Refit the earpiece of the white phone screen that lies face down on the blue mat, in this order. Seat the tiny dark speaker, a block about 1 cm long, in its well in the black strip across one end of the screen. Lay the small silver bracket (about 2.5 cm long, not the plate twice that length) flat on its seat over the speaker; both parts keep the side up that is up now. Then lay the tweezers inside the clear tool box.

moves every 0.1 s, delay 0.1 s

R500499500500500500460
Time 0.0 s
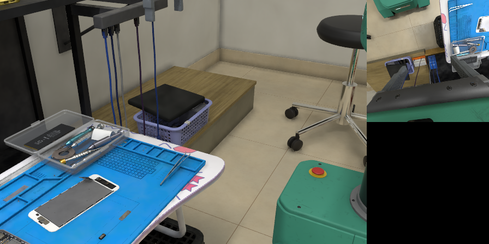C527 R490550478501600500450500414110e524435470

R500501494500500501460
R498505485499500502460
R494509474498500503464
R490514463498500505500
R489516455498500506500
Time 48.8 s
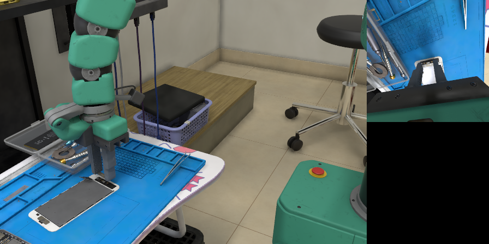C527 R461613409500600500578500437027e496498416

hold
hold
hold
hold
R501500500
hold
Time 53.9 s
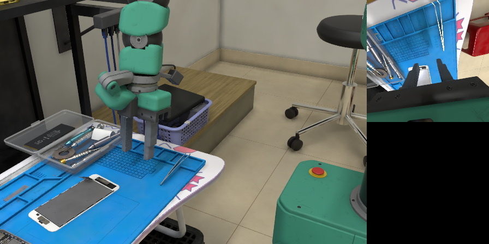C527 R485602414489598482585500447044e507479434

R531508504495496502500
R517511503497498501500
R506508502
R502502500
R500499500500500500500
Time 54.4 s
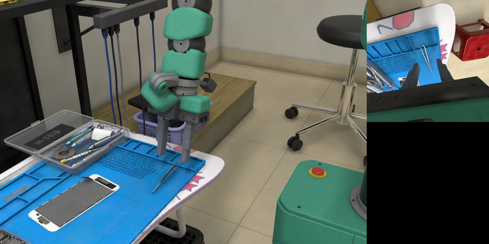C527 R494606415487597477587500450044e511484443

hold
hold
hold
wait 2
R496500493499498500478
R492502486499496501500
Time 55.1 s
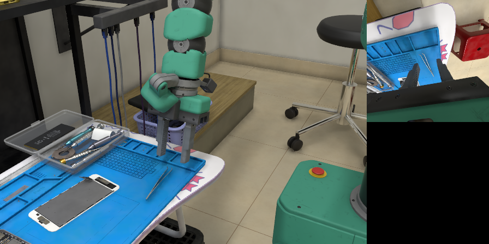C527 R493607413487596476588500452032e511484443

R488503481499495501500
R488504478499494501500
R488507479499493501500
R490510482499494501500
R494513489499497501500
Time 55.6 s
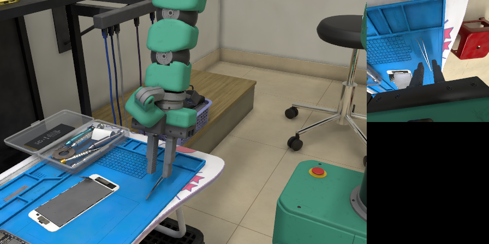C527 R486611403489596473592499462022e513490433

R498513494e504515487
R499507498
hold
hold
hold
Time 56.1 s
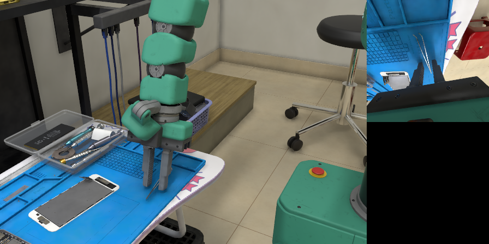C527 R486614403489596473592500462022e513494429

hold
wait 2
R500500499500499500497
hold
R500500500
R500499501500501500497
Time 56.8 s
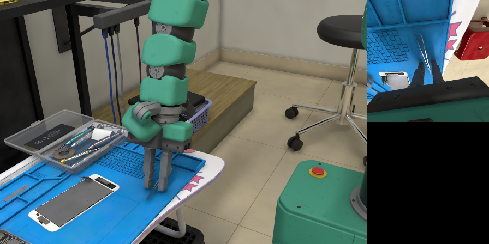C527 R486614402489596472593500463019e514495429

hold
R500499500500500500497
hold
R500499500500500500497
hold
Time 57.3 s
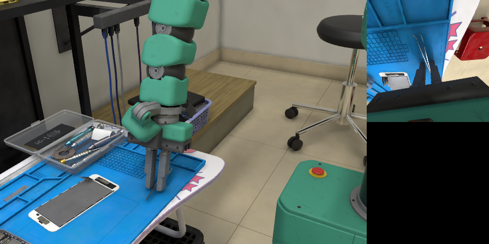C527 R486615402489596472593500462009e514495429

R501498500500500500497
hold
R500499500500500500497
R500499500
R500497500
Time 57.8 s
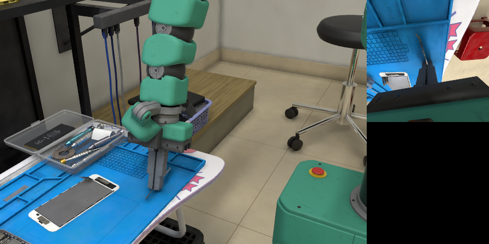C527 R486614403489596473593500462001e514495429

R500489500
R499480500500501500500
R495470503500503500507
R487465509499504500500
R476474517499504500500
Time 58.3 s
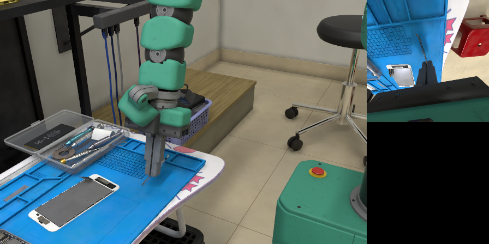C527 R484603404488595473591500459001e510484434

R465488524500504500500
R462496525500503500507e489504507
R461498527500504501500e489510505
R461499527500504501500
R462497525500503501500
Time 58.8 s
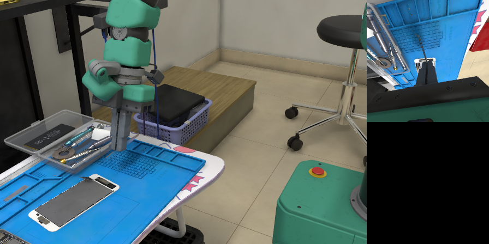C527 R462600419486595472588499452002e505486438

R462499526501503501500
R461499526501504502500
R462502526500504502500
R466505523500504502500
R479511514
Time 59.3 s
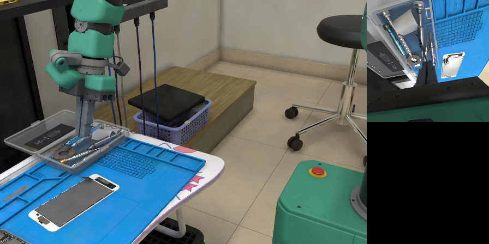C527 R444602432484595474585499447002e498498440

R491513505
R497508501
hold
hold
hold
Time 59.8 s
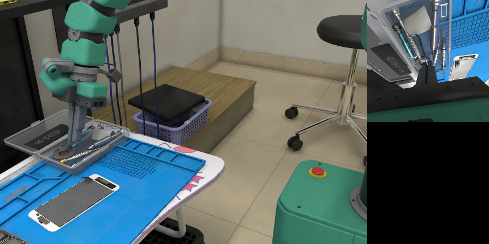C527 R441606433483595474584500446002e497503440

R500499500
hold
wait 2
R501500500
R501502500
R501504500
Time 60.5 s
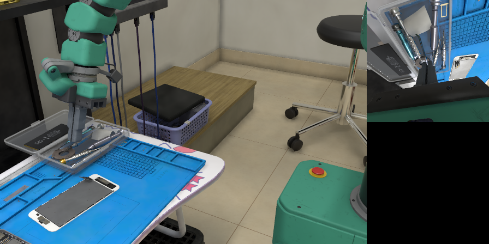C527 R441607433483595474585500447002e497504440

R500504500
R500504500
R501505501
R501505501
R501504500
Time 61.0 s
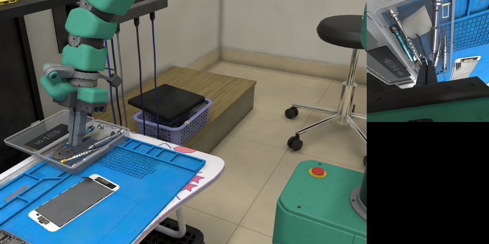C527 R441610433483595474585500447002e497507440

R501503500
R500503500
R500502500
R500501500
R500500500
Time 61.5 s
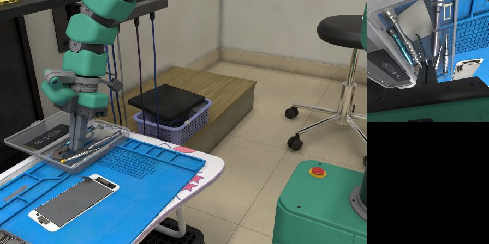C527 R441612433483595474585500447002e497508440

R500499500
hold
hold
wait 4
R501499500500500500510
hold
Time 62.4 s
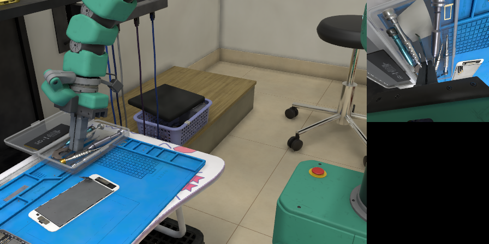C527 R441612434483595474584500447002e497508440

hold
R500498500
hold
R500497500
R500494500
